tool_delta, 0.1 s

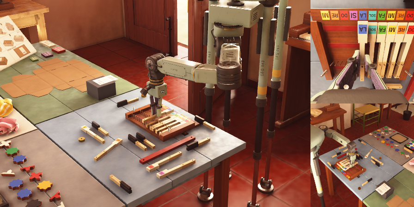R -20 948 1802, 0 100 0, 62 0 -79, 12. Base. Camera 999, -1 45 89, 100 3 0

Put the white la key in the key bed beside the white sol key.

R500500505500500500488 B500500500
